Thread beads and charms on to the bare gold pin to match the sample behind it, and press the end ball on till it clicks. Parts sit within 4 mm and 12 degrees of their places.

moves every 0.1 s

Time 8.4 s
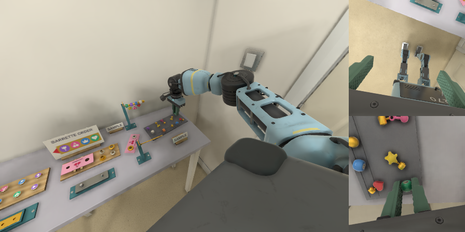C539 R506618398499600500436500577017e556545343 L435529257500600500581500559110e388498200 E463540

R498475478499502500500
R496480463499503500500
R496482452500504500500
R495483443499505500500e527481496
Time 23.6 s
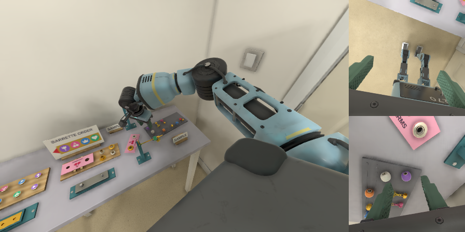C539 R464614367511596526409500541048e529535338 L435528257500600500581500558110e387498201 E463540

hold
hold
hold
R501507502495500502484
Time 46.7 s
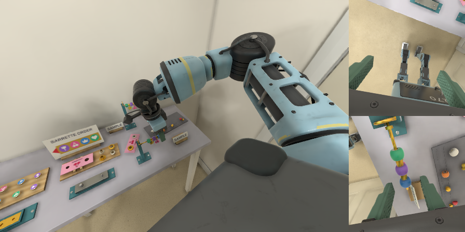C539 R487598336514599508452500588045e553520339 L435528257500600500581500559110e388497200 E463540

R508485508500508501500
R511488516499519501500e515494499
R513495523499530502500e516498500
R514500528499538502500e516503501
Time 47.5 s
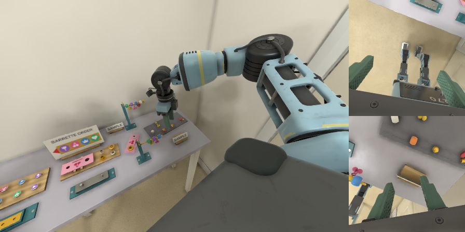C539 R498597355509599496540500592045e565522340 L435528257500600500581500559110e388498201 E463540

R513511528502541502500
R513512528502540502500
R513514528502540502500
R514516529503540501500e509513503
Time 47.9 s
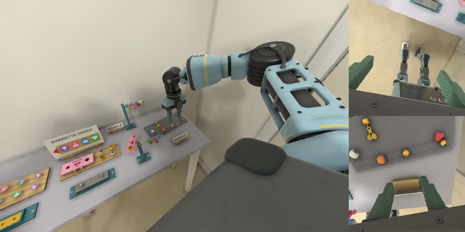C539 R504602368503600494586500551045e570526340 L435528257500600500581500559110e388498201 E463540

R513516529503540500500
R513517528502540500500
R512516528503539501500
R512515526503537500500
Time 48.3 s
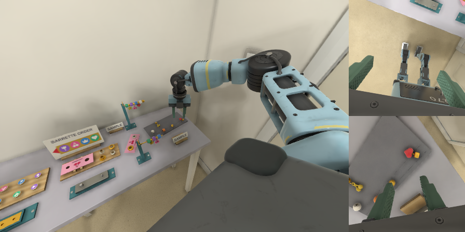C539 R509608378500600496600500500045e572531341 L435528257500600500581500559110e388497200 E463540

R511513523502533499500e501513501
R508510516502524499500
R506507510501516500500
R502503505
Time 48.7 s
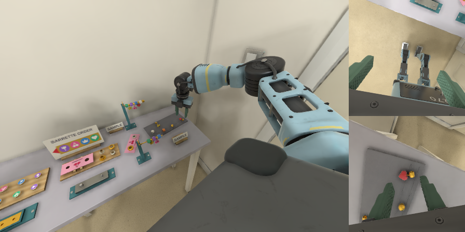C539 R514614387500600500590500456045e572535341 L435528257500600500581500559110e388497200 E463540

R500501502500502500500
hold
hold
R500508500
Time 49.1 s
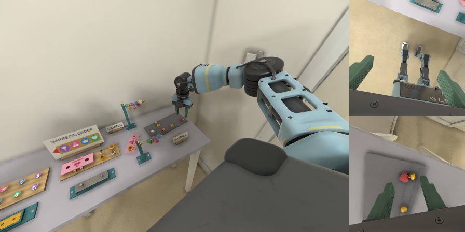C539 R514614388500600500589500454045e571535341 L435528257500600500581500559110e388497200 E463540

R501517500500501500500
R501519500
R500516500
R499509500
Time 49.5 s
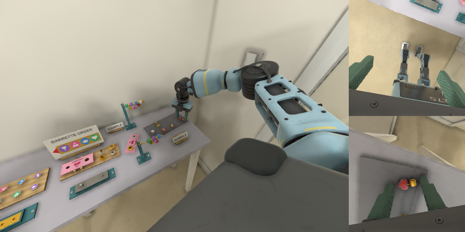C539 R514621388500600500588500453045e570538342 L435528257500600500581500559110e388497200 E463540

R500503500
hold
hold
R500500500500500500481
hold
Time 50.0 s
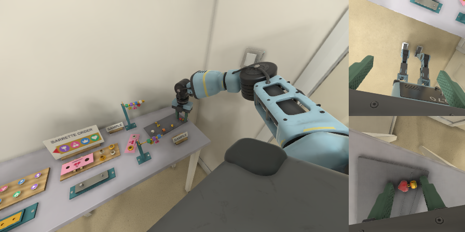C539 R514622388500600500588500453038e570539342 L435528257500600500581500559110e388497200 E463540

hold
hold
R500494500
R500483499500498500494
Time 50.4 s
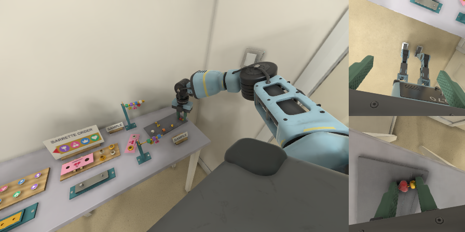C539 R514621388500600500588500453030e570538342 L435528257500600500581500559110e388497200 E463540

R498476493501490500500
R495477483500477500500
R493482477500466500500
R492488473500460500500e507492498
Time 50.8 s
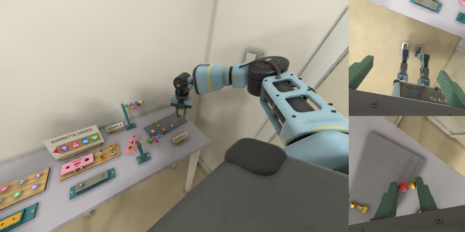C539 R512612382500600500599500484030e574534341 L435528257500600500581500559110e388497201 E463540

R491492471500458499500e505493498
R491491471500456500500e505493498
R491492471500456500500
R491492471500457500500
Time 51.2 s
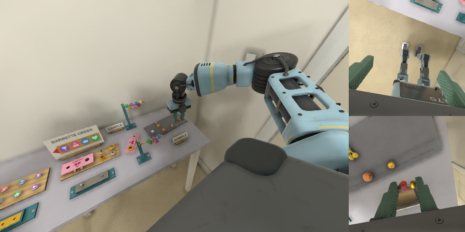C539 R508608369500600501588500548030e577531340 L435529257500600500581500559110e388498201 E463540

R491492471500457500500
R491492471500457500500
R491492472500457500500e499493500
R491492471499457500500
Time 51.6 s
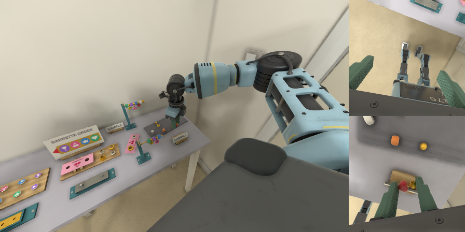C539 R504604356500600501540499592030e577530339 L435528257500600500581500559110e388498200 E463540

R491492471499457500500
R491491471500457501500
R490492472500459500500e494495500
R489493474500463500500e489495501
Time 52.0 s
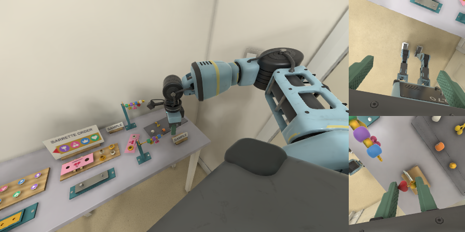C539 R499600343499600500476499597030e575528339 L435528257500600500581500559110e388497200 E463540

R487495478499473500500e487495501
R485498484499486500500
R487499491
R493500496500499500500
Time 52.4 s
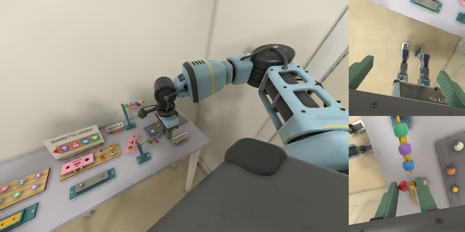C539 R494599337499600499452500588030e569526340 L435528257500600500581500559110e388498201 E463540

hold
hold
hold
R498500499
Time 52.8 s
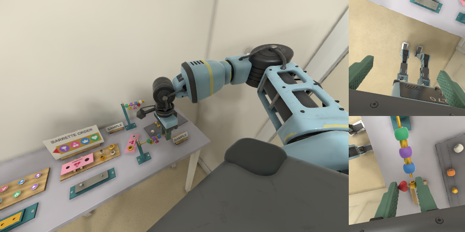C539 R493599336499600499452500587030e569526340 L435528257500600500581500559110e388498200 E463540

R496500498
R496500497500500501500
R496500497
R496500497
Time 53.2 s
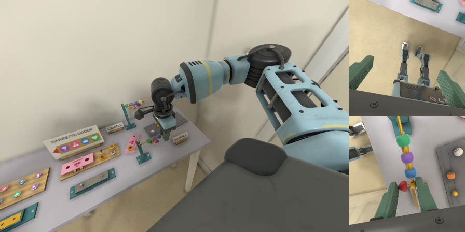C539 R491599335498600499451500587030e568526340 L435528257500600500581500559110e388498201 E463540

R495500497
R495500498
R495500498501500501500
R496501498506500503500
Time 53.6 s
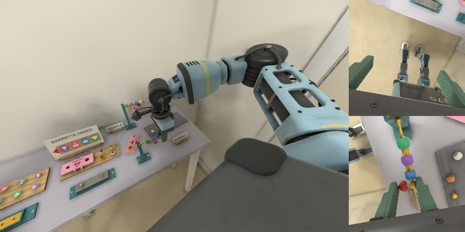C539 R489599334497600501452498587030e566526341 L435528257500600500581500559110e388497200 E463540

R497501499511500506500
R497501499514500508500
R497501499515501508500
R497501500514501508500e501497499
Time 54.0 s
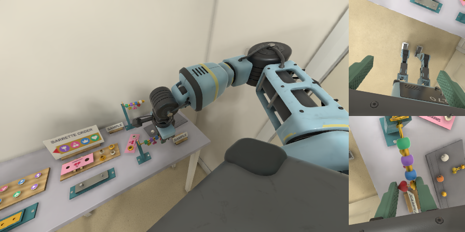C539 R487600333486597522454474585030e567525340 L435528257500600500581500559110e388498201 E463540

R497501500514500508500
R497502500514500508500
R497502499514500508500
R497501499513500508500
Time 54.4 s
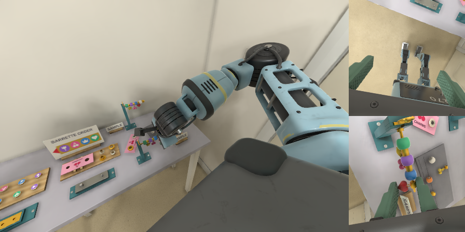C539 R486600333475587542458451577030e566526340 L435528257500600500581500559110e388498201 E463540

R497501500512500507500e492502501
R498500500508500504500
R499500500
hold
